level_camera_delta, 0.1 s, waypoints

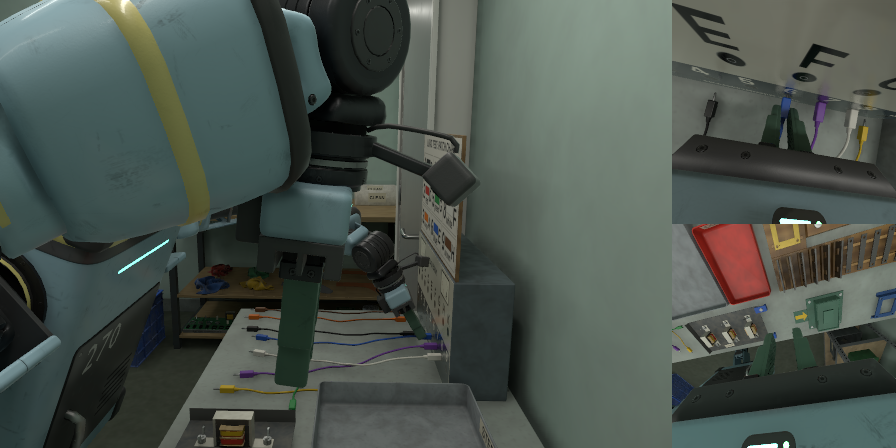R -27 153 319, -12 99 1, -4 1 -100, 25. L 186 447 1044, 51 86 -3, -3 -1 -100, 11. Base. Camera 508, 0 19 98, 100 0 0

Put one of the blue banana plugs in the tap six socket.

R500500500500500500500 L514499501500500500489 B500500500
